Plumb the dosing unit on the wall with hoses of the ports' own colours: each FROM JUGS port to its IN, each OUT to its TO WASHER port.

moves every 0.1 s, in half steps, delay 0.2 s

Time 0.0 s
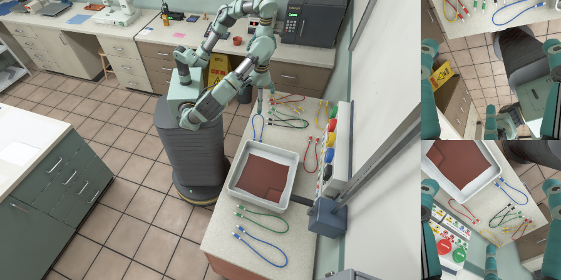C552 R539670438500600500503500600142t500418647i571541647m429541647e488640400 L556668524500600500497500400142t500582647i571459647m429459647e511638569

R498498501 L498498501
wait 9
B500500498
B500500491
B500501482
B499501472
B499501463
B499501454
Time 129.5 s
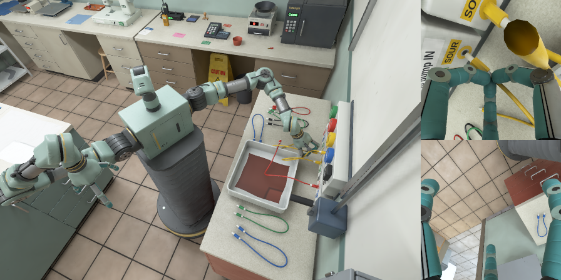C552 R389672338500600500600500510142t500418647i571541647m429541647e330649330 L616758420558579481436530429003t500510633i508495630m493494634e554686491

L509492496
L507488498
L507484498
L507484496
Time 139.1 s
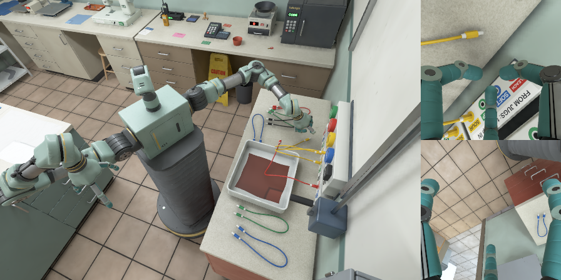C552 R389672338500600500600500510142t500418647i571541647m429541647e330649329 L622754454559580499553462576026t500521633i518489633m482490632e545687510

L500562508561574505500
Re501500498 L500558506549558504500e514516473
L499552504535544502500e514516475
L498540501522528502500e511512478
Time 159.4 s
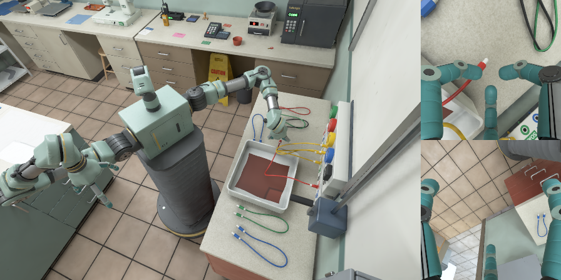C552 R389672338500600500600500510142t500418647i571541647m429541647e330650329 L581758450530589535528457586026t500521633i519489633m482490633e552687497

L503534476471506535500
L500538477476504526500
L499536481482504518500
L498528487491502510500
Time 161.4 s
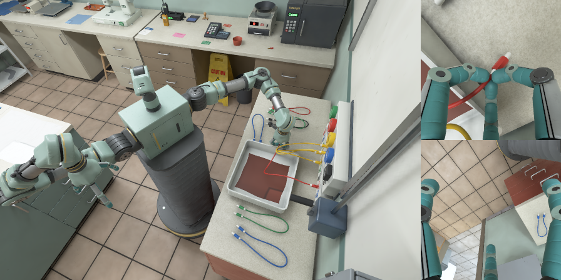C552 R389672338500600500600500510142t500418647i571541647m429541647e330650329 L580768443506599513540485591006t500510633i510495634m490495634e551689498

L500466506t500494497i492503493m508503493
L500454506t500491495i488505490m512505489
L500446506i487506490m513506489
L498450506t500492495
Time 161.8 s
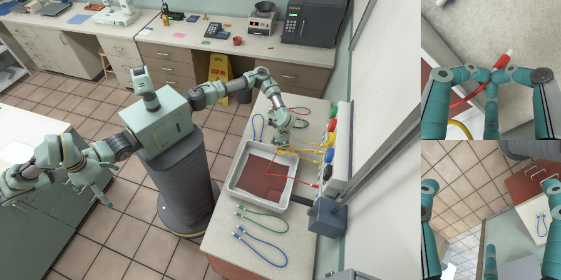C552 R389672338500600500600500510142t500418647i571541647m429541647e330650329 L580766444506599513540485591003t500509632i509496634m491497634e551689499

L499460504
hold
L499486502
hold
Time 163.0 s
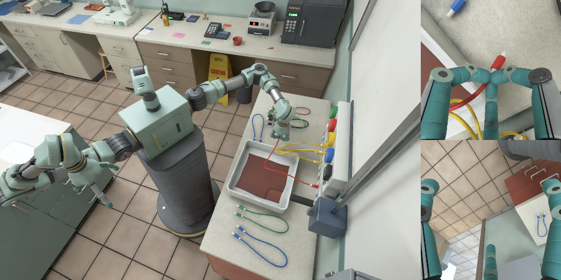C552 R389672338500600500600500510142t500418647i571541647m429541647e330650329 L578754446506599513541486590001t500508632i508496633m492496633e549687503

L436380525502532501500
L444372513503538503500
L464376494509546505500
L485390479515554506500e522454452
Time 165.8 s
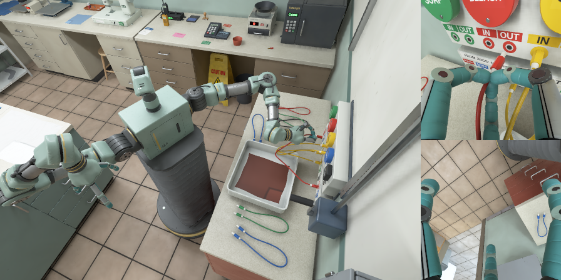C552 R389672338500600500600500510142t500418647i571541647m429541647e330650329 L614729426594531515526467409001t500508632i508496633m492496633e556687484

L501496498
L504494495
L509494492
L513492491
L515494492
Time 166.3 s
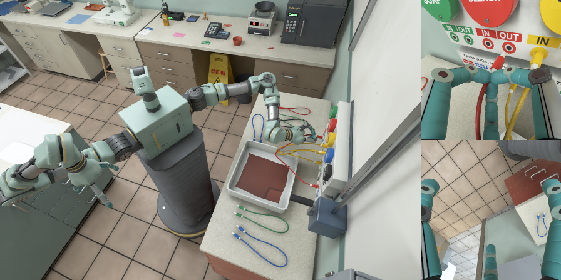C552 R389672338500600500600500510142t500418647i571541647m429541647e330650329 L614729426594531515526466409001t500508632i508496633m492496633e556687483

L514494494
L512496493
L512496495
L509496496
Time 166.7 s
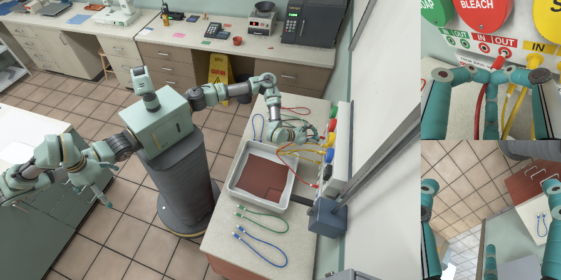C552 R389672338500600500600500510142t500418647i571541647m429541647e330650329 L616729424594531515526466409001t500508632i508496633m492496633e557686481

L509498498
L507498498
hold
hold
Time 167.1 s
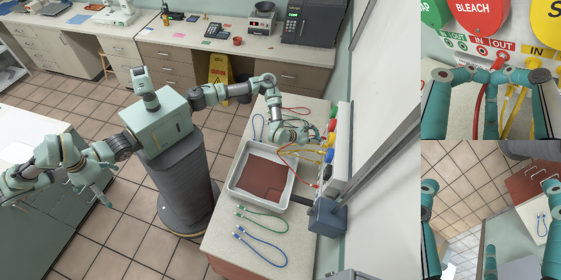C552 R389672338500600500600500510142t500418647i571541647m429541647e330650329 L618729423594531515526467409001t500507632i508496633m492496633e557686481

Lm513507490
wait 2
L509498498
L516496494
L521496494
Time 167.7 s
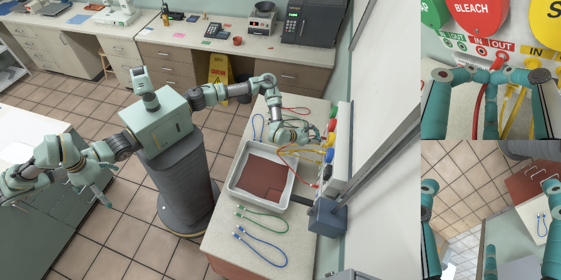C552 R389672338500600500600500510142t500418647i571541647m429541647e330650329 L618729423594531515526466409001t500507632i508495633m492496633e557686480

L524496490
L524496490
L528496489
L532496489t500497498i491506495m510506494
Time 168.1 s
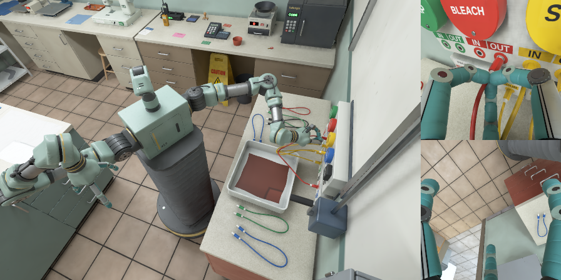C552 R389672338500600500600500510142t500418647i571541647m429541647e330650329 L620729422594532515526467409000t500506631i508495632m492495633e557686479

L534496489t500501500i494504498m507504497
L532498489
Lt500501501
hold
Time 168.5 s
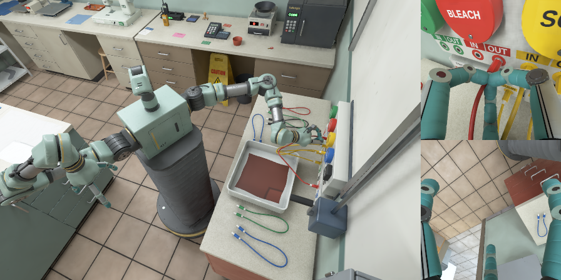C552 R388672338501600500600499510142t500418647i571541647m429541647e330649329 L620728422594532515526467409001t500504630i508494631m491494631e557686478

hold
hold
hold
L513496498
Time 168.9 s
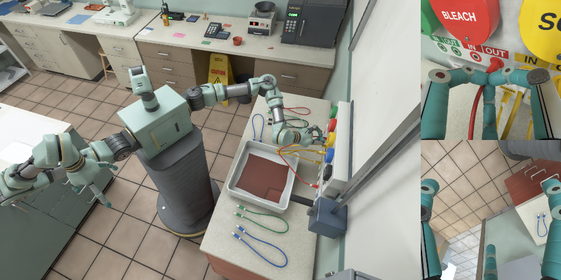C552 R388672338500600500600500510142t500418647i571541647m429541647e330649329 L622729421593532516526467409003t500505631i508492632m491492632e557686477

L505498504
L496498507
L489498509
Lt500499499i494506496m508507496
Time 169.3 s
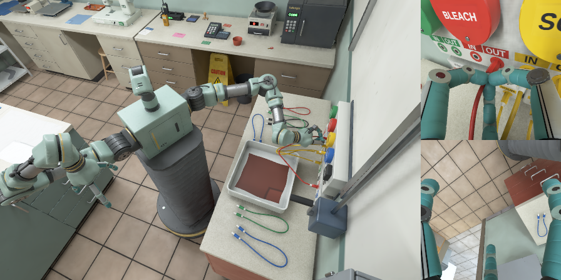C552 R388672338501600500600499510142t500418647i571541647m429541647e330649329 L622729421594532515526467409003t500505631i508492632m491492632e557686477

L494496507i493505495m509506495
Lt500498498i492505494m509506494
Lt500497498i491505494m510506494
Lt500496497i490505493m510506493
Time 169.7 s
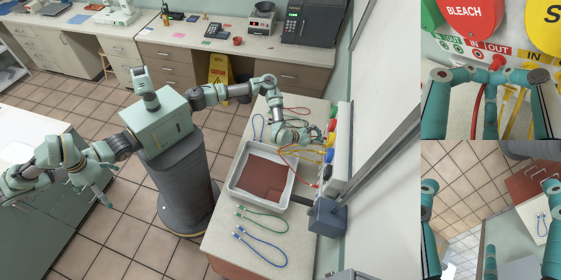C552 R389672338500600500600500510142t500418647i571541647m429541647e330650329 L620729422594532515526467409001t500506631i509495633m492495633e557686479

Lm511506493
L496494501t500495497i489505492m512506492
L493496502t500495496m512506491
L491496504t500494496i488506491m513507491
hold
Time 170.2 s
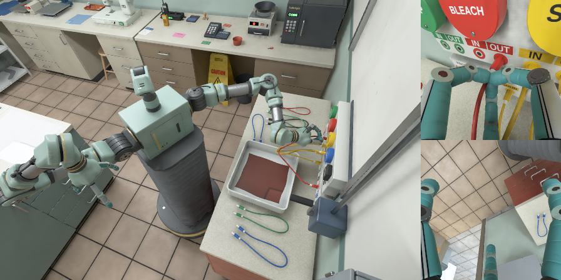C552 R389672338500600500600500510142t500418647i571541647m429541647e330650329 L620729423594531515526466409000t500506631i508496633m492496633e557687480

hold
Lt500493495i487505490m513506490
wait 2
L496496501
hold
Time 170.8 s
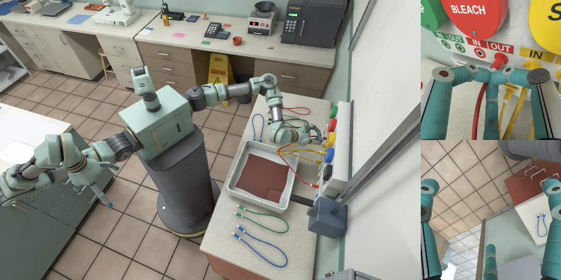C552 R389672338500600500600500510142t500418647i571541647m429541647e330650329 L620729423594531515526466409000t500506632i508497633m492497633e557687480

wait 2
Lt500494495i488505491m512505491
L496496501t500501498i495501495m505501495
Lt500510500i505495498m495495498
Lt500514501i510492499m490492499
Li510492500m490492500
Li507495501m492494501
Li502498501m497498501
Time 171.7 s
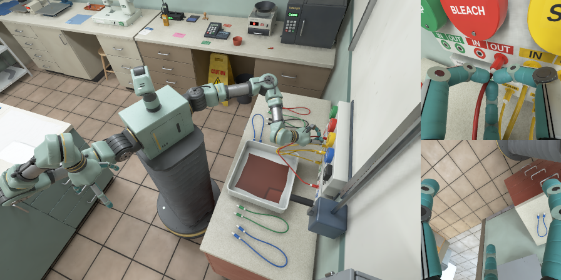C552 R389672338500600500600500510142t500418647i571541647m429541647e330650329 L620729423594531515526466409012t500515632i512494631m488494632e557687480

hold
L500498500m501501500
hold
L500496500
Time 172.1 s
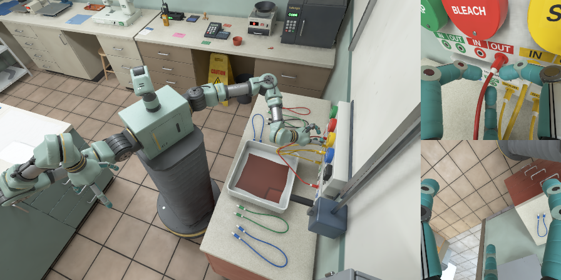C552 R389672338500600500600500510142t500418647i571541647m429541647e330650329 L619729423594531515526466409027t500521633i518489633m481489633e557687480

L500496500
hold
L498496499
L494492500
L484488499
L473480498
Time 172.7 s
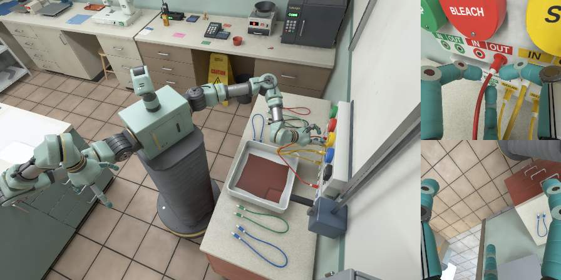C552 R389672338500600500600500510142t500418647i571541647m429541647e330650329 L620729422594531515526466409026t500521633i518489633m482489633e557687480

L463470499
L452460501
L443450502
L441446503
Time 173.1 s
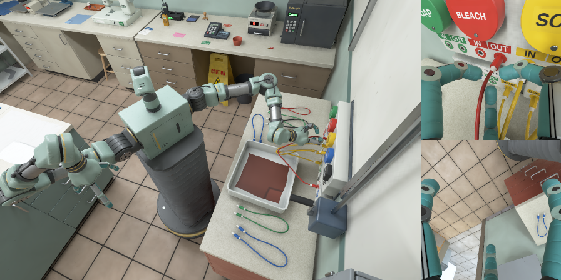C552 R389672338500600500600500510142t500418647i571541647m429541647e330650329 L616726422594531515526466409026t500521633i518489633m482490633e557686480

L448452506
L461464505
L476478503
hold
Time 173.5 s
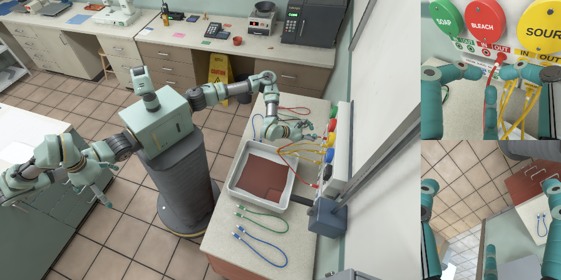C552 R389672338500600500600500510142t500418647i571541647m429541647e330650329 L607718422594531515526466409026t500521633i518489633m482490633e556684482

hold
hold
hold
hold
hold
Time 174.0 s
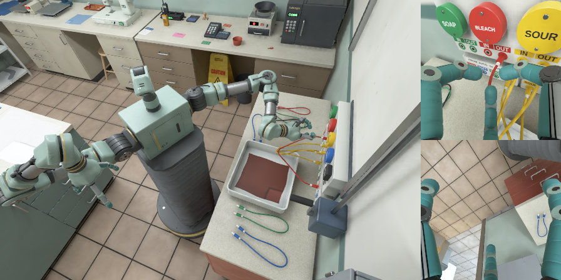C552 R389672338500600500600500510142t500418647i571541647m429541647e330650329 L605716422594531515526466409026t500521633i518489633m482490633e556683482

L497498503
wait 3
L495504509491496502500
L492512519484488506500
L487526536468478511500
L483536549454466516500
L480548563439452517500
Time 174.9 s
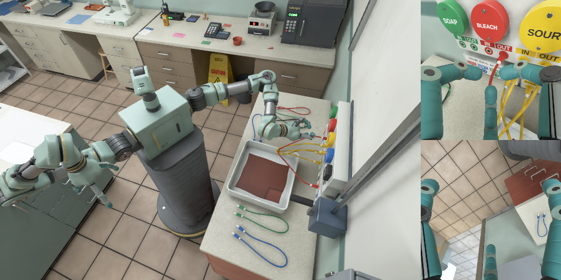C552 R389672338500600500600500510142t500418647i571541647m429541647e330650329 L605717423593533516528464411026t500521633i518489633m482490633e556684483

L477556572429440521500
L475558578425430520500
L474556580425422520500
L474550582428416517500
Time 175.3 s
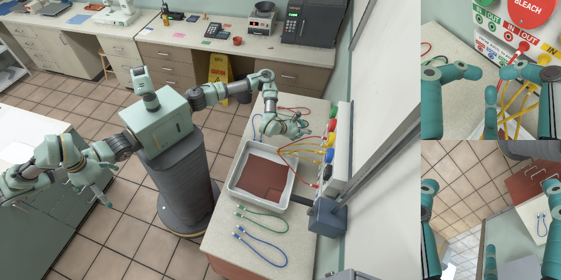C552 R389672338500600500600500510142t500418647i571541647m429541647e330650329 L602725432585547524550444434026t500521633i518489633m482490633e555685487

L473546584433412514500
L475544586440408512500
L472542588445406511500
L474542588452402509500
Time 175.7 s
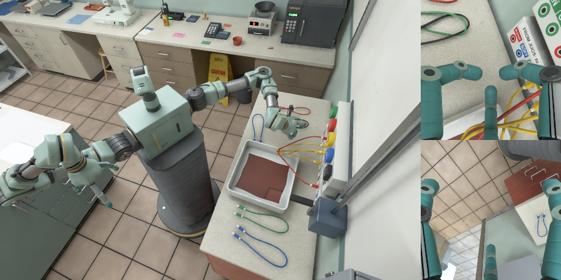C552 R389672338500600500600500510142t500418647i571541647m429541647e330650329 L597735445566567535574433488026t500521633i518489633m482490633e553685495

L472542588457398506500
L472542588465396506500
L474542588472394504500
L474542590478392504500
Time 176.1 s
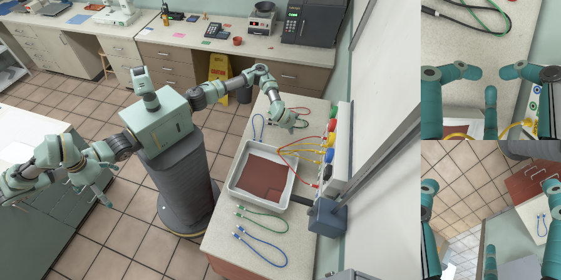C552 R389672338500600500600500510142t500418647i571541647m429541647e330650329 L593742460541581542568442545026t500521633i518489633m482490633e549686502

L474542588485392502500
L474546588493390502500
L475548584499390502500
L476554581506392502500
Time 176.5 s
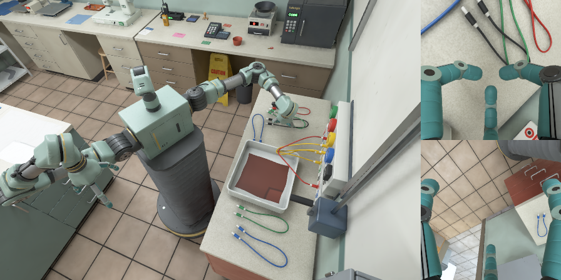C552 R389672338500600500600500510142t500418647i571541647m429541647e330650329 L588750474512588546529452583026t500521633i518489633m482490633e547687508

L478560577512396501500e507506490
L481564565516406501500e514506479
L484564556518418501500
L489558538516438501500
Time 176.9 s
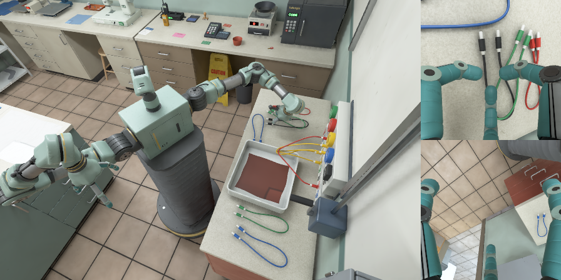C552 R389672338500600500600500510142t500418647i571541647m429541647e330650329 L584757486486588546484452586026t500521633i518489633m482490633e546689509

L492550527512456501500
L494538515506474500500
L496526507
hold
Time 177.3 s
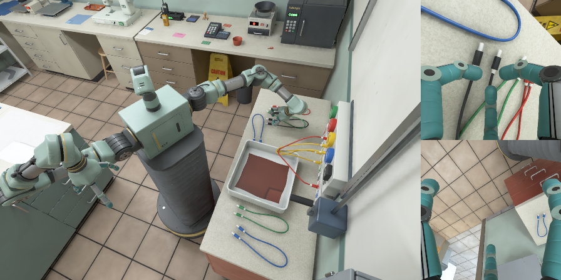C552 R389672338500600500600500510142t500418647i571541647m429541647e330650329 L581769494464583543448444565026t500521633i518489633m482490633e548690504

L498504501500498500500
hold
hold
hold
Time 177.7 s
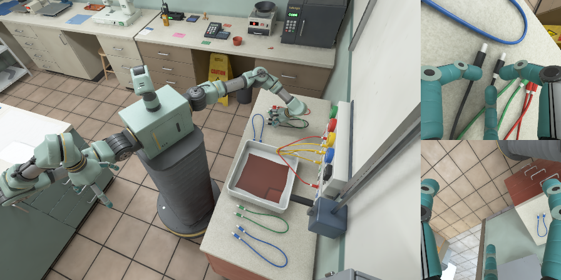C552 R389672338500600500600500510142t500418647i571541647m429541647e330649329 L581772495461582542444443561026t500521633i518489633m482490633e549692503

hold
hold
L496496499
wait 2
L498496499
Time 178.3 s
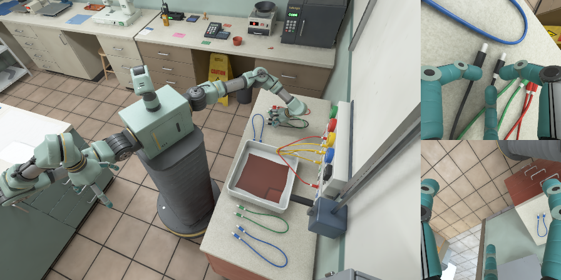C552 R389672338500600500600500510142t500418647i571541647m429541647e330649329 L581773495461582542444443560026t500521633i518489633m482490633e549692502

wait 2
L498498499500506500500t500502500i502499500m498499500
L500502500500514500500
L501504498500524500500t500502500
L502506499501532498500i501500500
L503506497501532498500
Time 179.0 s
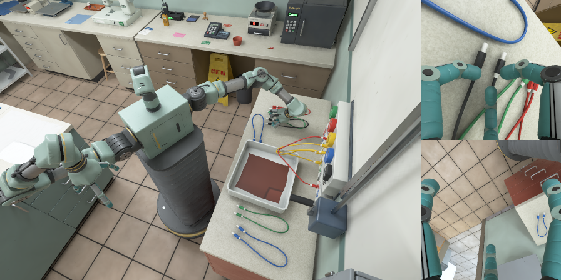C552 R389672338500600500600500510142t500418647i571541647m429541647e330649329 L581773495463582543447443563029t500523633i519488633m480489633e549692502

L501506498500526500500
L500502500500516500500
hold
hold
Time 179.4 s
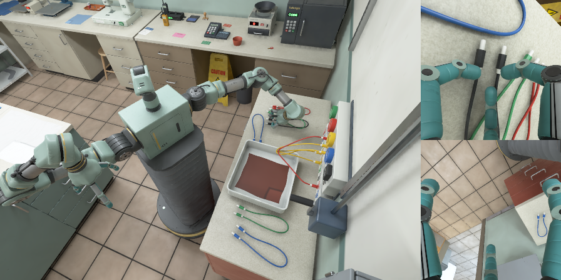C552 R389672338500600500600500510142t500418647i571541647m429541647e330649329 L582774495470582549458443570030t500523633i520488633m480489633e549692503

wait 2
L498500499
L498504499
L498508499
L496510501
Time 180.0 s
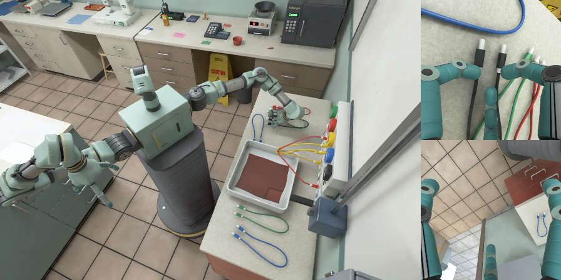C552 R389672338500600500600500510142t500418647i571541647m429541647e330649329 L582775495472582550459443571030t500523633i520488633m480489633e549692503

L496510501
L498510501
L498510499
L498512499
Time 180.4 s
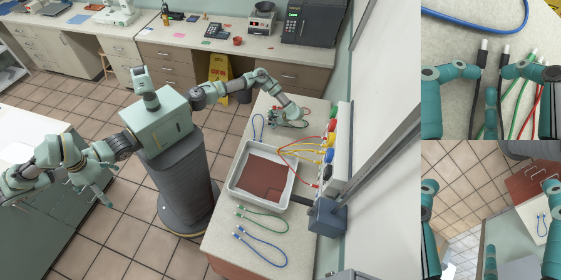C552 R389672338500600500600500510142t500418647i571541647m429541647e330649329 L582777495471582550459443571030t500523633i520488633m480489633e549693502

L498512501
L498512501
L498510501
L498510501
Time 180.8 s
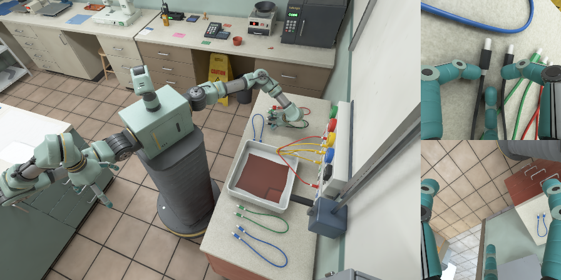C552 R389672338500600500600500510142t500418647i571541647m429541647e330649329 L582779495471582550459443571030t500523633i520488633m480489633e550694501

L498508499500486500500
L498496501500500500500
Lm500498501
Li500497501
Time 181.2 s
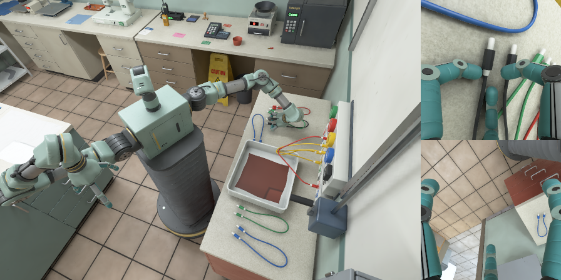C552 R389672338500600500600500510142t500418647i571541647m429541647e330649329 L582780494470582549457443570029t500523633i520490632m480490632e550694500

hold
Lm500498501
hold
L498498499500484500500
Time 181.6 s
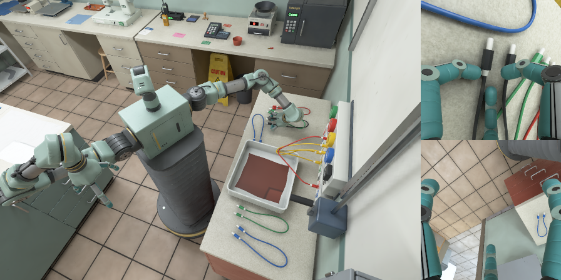C552 R389672338500600500600500510142t500418647i571541647m429541647e330649329 L582780495472582549459443571030t500523633i520488633m480489633e550694501

L496498499500458500500i501499500m499499500
L497498497500432500500
L495498496500416500500i501500500
L497498497500424500500
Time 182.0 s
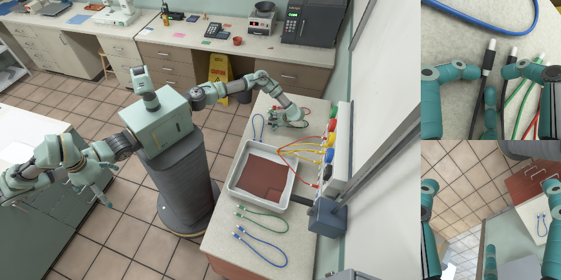C552 R389672338500600500600500510142t500418647i571541647m429541647e330649329 L581780494466582546451443566031t500523633i520488633m480488633e550694500

L497498497500450500500
hold
hold
Lm499500501
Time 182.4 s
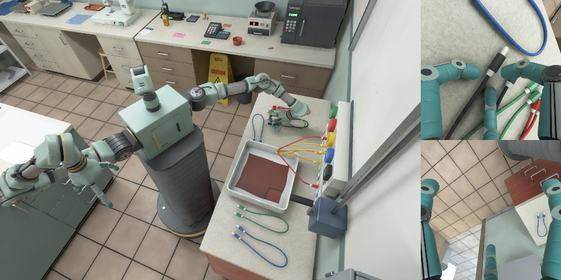C552 R389672338500600500600500510142t500418647i571541647m429541647e330649329 L581780493451582530430443543031t500523633i520488632m480488632e552696496

hold
hold
hold
L497500503500472500500t500495500i496502500m504502500
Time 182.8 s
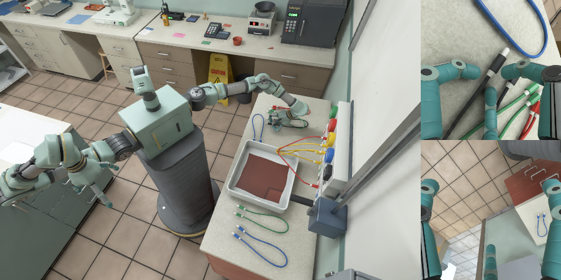C552 R389672338500600500600500510142t500418647i571541647m429541647e330649329 L581780493451582529430443542031t500523633i520488632m480488633e552696496

L497502503500448500500
L495504503500448500500i496502500m504502500
L496504501500466500500t500496500i496502500m504502500
Li496502500m504502500
L496504501t500499500i496501501m504502501
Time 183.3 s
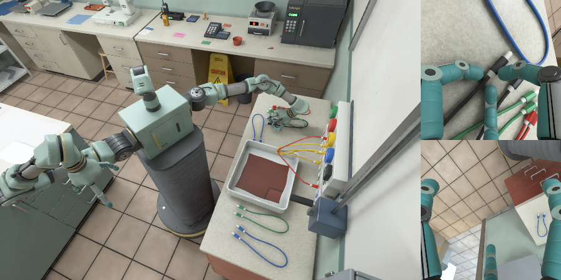C552 R389672338500600500600500510142t500418647i571541647m429541647e330649329 L580780493446582519423443527022t500519633i517491632m483491632e552698495

Lt500502500i496502500m504502500
L496506501t500502500i495502500m504502500
Li495502500m505502500
L496506501i495501500
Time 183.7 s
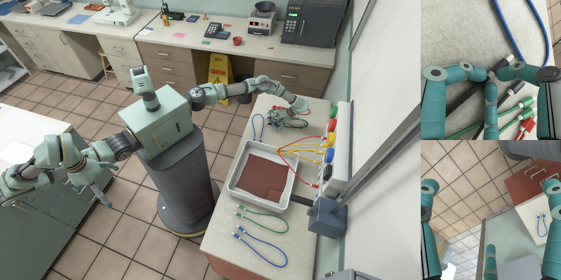C552 R389672338500600500600500510142t500418647i571541647m429541647e330649329 L580780493445582516421443522015t500518632i513493633m488494633e552698495

Li495501500m505501500
L495504503i495501500m505501500
L495500503i494502500m505501500
L495494503t500499500i497500498m502500498
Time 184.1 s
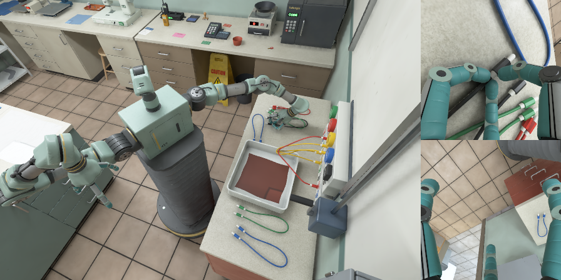C552 R389672338500600500600500510142t500418647i571541647m429541647e330649329 L580781492445582515421443522011t500519632i510496633m491496633e552698495

L495478503t500495499i494501496m506501496
L497460503i493502495m507502495
L498438501i493502495
L496426501t500497499i492503495m508502495
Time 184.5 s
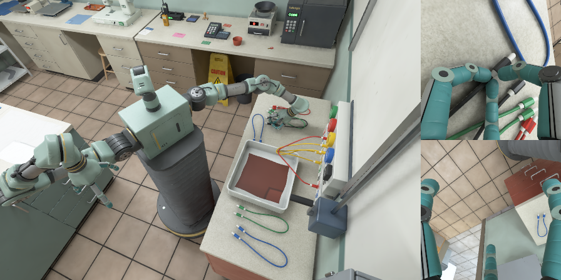C552 R389672338500600500600500510142t500418647i571541647m429541647e330650329 L580780493445582516421443522009t500518632i509497634m491497633e552698496

L496430501t500497499i491503495m509503495
L496442501t500497499i490503494m510503494
L498464501t500497499i489503493m511503494
Lt500499500i490502494m510502495
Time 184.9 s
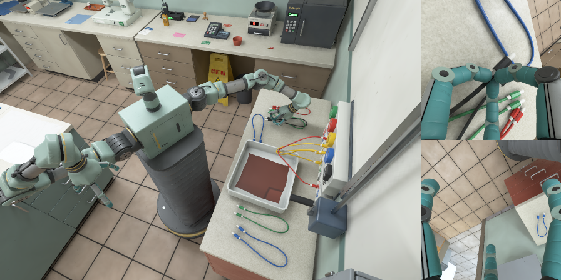C552 R389672338500600500600500510142t500418647i571541647m429541647e330649329 L580770493445582516421443522005t500513631i509498634m492498633e550693501

Lt500500501i491501496m508501496
L498496499i491502495
Li490502494m509502494
Lm509502495
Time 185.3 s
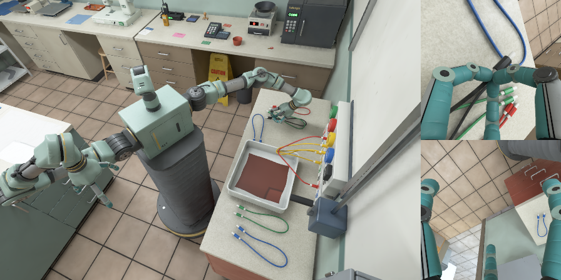C552 R389672338500600500600500510142t500418647i571541647m429541647e330649329 L580766493445582516421443522003t500512630i509499634m492499634e549692502

Li491502495
L498496499498504499500
L501492496496508499500
L505488491492514498500t500499500i490502494
